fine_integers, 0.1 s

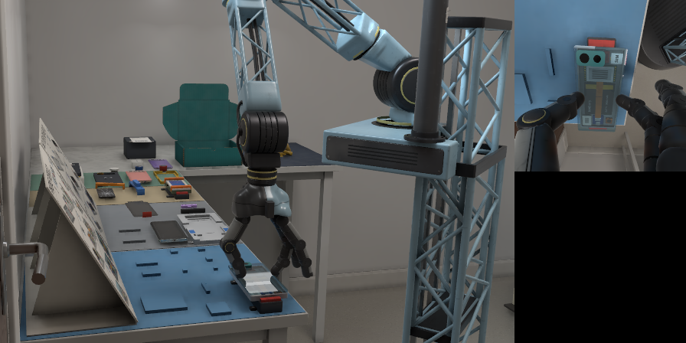R 159 534 862, 0 1 -100, -67 -75 0, 52, tips 0 -38 176, 30 95 176, 0 37 178, -30 95 176. Base. Camera -504 1652 1336, 50 -84 -21, -85 -52 3
15869,53358,86219,-29293,11162,70,5164,0,-3825,17593,3035,9501,17607,0,3669,17834,-3034,9484,17604,0,0,0

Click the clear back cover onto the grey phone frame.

15797,53246,85986,-29345,11035,69,3671,0,-2801,17327,3034,9508,17600,0,1984,17443,-3034,9556,17588,0,3,1
